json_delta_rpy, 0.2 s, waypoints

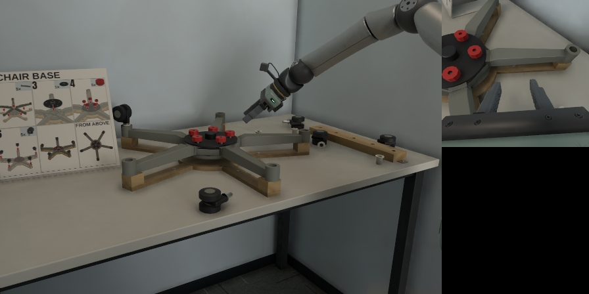R 770 -196 106, 69 28 -67, 47 -88 11, 49. Camera 75 974 427, 54 -79 -30, -82 -57 1

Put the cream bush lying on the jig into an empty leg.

{"arm": {"position": {"x": -6.4, "y": -56.9, "z": -6.7}, "rotation": {"roll": 7.0, "pitch": -8.0, "yaw": -1.5}}}
